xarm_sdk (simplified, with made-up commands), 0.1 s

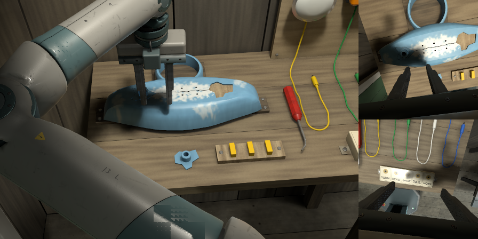R 485 -192 153, 0 0 -100, 0 -100 0, 128. L 586 396 108, 1 0 -100, -5 -100 0, 44. Camera -53 378 770, 65 -3 -76, -7 -100 -2
right.set_servo_cartesian([485.3, -191.5, 152.8, 180.0, 0.2, 0.0])
right.set_gripper_position(850)
left.set_servo_cartesian([586.4, 396.3, 108.3, -179.9, -0.3, -2.9])
left.set_gripper_position(292)

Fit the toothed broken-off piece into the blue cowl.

right.set_servo_cartesian([485.4, -191.5, 152.7, 180.0, 0.1, -0.1])
left.set_servo_cartesian([533.6, 364.3, 85.3, -180.0, 0.3, 4.1])
